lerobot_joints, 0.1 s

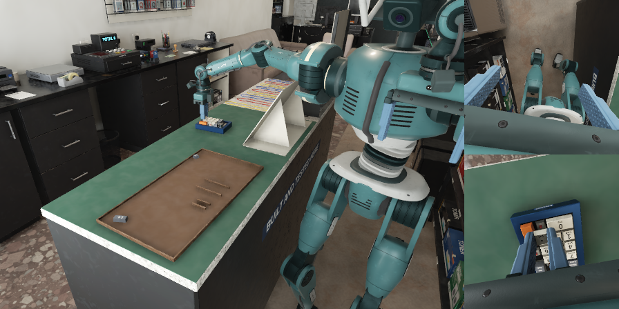R joints 84 115 -116 51 -68 68 0, 20 -787 910, 0 0 -100, -93 -36 0, 17. L joints 127 45 -92 120 125 -97 77, 320 148 1202, 0 0 -100, 0 -100 0, 110. Torso joints 444. Base. Camera 911 250 1440, -64 -61 -48, -70 72 2
{"right_j1.pos": 84.5, "right_j2.pos": 115.0, "right_j3.pos": -115.6, "right_j4.pos": 51.1, "right_j5.pos": -68.1, "right_j6.pos": 68.2, "right_j7.pos": 0.2, "right_grip.pos": 15, "left_j1.pos": 127.4, "left_j2.pos": 44.7, "left_j3.pos": -92.5, "left_j4.pos": 119.9, "left_j5.pos": 125.1, "left_j6.pos": -97.1, "left_j7.pos": 76.8, "left_grip.pos": 100, "t1.pos": 444.4, "forward.pos": 0.0, "left.pos": 0.0, "turn_left.pos": 0.0}

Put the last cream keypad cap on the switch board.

{"right_j1.pos": 86.1, "right_j2.pos": 113.5, "right_j3.pos": -117.9, "right_j4.pos": 48.8, "right_j5.pos": -67.2, "right_j6.pos": 67.9, "right_j7.pos": -0.9, "right_grip.pos": 7, "left_j1.pos": 127.4, "left_j2.pos": 44.7, "left_j3.pos": -92.5, "left_j4.pos": 119.9, "left_j5.pos": 125.1, "left_j6.pos": -97.1, "left_j7.pos": 76.8, "left_grip.pos": 100, "t1.pos": 444.4, "forward.pos": 0.0, "left.pos": 0.0, "turn_left.pos": 0.0}
